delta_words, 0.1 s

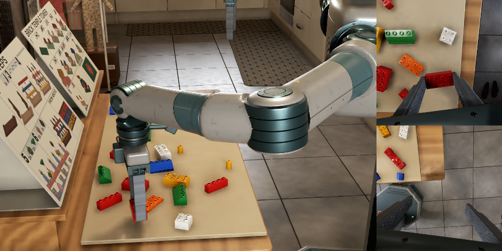R 147 480 1901, 0 100 0, 15 0 99, 128. L -124 654 1019, 0 100 0, 23 0 -97, 62. Base. Camera 711, -1 41 91, 100 2 0

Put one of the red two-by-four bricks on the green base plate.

R right 0 L left 8 up 16 away 69 ccw 12 close 15 B500500500
